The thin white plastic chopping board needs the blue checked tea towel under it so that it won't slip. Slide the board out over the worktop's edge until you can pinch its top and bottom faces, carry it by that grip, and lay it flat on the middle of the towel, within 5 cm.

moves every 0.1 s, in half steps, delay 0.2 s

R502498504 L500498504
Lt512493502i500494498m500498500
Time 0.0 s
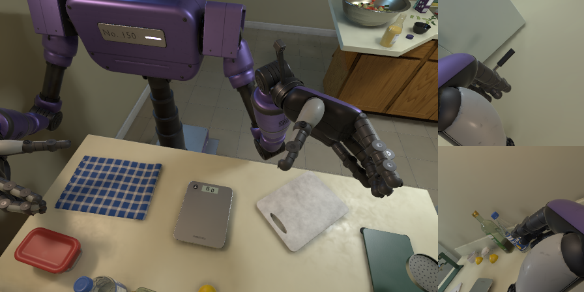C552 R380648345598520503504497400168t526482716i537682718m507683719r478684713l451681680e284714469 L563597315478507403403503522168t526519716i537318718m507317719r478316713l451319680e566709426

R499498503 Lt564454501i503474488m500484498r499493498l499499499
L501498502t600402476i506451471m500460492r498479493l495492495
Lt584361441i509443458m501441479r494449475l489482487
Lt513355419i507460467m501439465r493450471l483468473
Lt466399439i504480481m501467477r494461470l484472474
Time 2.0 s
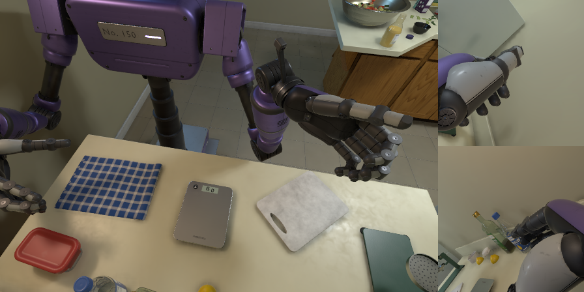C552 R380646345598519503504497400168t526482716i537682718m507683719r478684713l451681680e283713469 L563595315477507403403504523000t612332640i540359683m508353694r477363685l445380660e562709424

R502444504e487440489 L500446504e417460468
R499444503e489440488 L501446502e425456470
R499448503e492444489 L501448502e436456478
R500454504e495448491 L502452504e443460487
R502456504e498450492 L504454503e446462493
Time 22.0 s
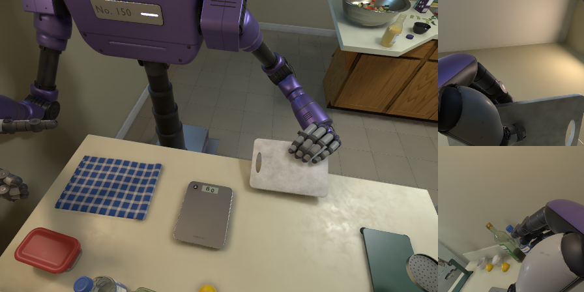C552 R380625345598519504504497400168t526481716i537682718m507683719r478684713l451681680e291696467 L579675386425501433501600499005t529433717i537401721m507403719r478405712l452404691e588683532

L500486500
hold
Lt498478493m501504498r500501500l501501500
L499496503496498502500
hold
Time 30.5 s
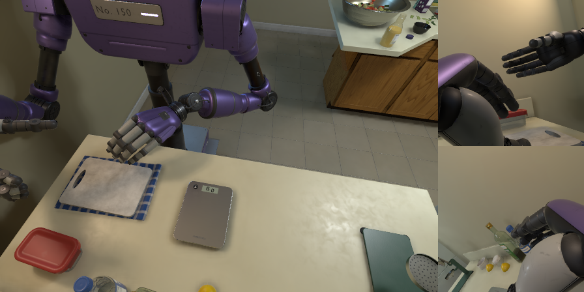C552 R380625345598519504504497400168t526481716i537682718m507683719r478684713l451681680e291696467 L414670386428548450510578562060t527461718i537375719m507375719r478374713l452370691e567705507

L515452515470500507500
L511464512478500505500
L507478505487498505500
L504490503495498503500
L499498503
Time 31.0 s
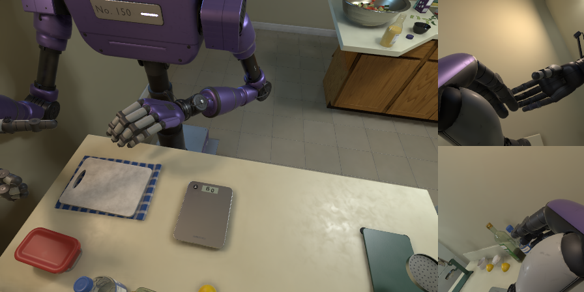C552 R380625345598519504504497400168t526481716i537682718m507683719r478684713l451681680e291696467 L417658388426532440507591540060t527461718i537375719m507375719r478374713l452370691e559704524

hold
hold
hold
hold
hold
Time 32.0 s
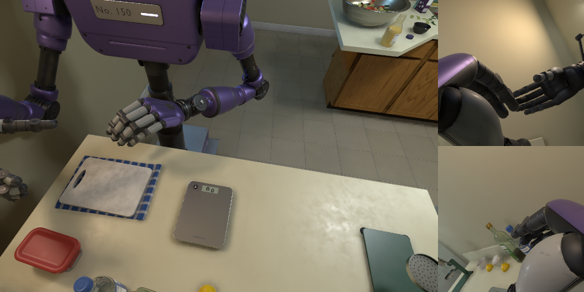C552 R380625345598519504504497400168t526481716i537682718m507683719r478684713l451681680e291696467 L417657388426531440506591540060t527461718i537375719m507375719r478374713l452371691e558704524

hold
hold
hold
hold
hold
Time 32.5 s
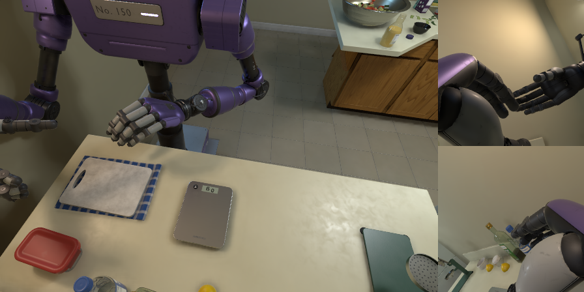C552 R380625345598519504504497400168t526481716i537682718m507683719r478684713l451681680e291696467 L417657388426531440506591540060t527461718i537375719m507375719r478374713l452371691e558704524

done
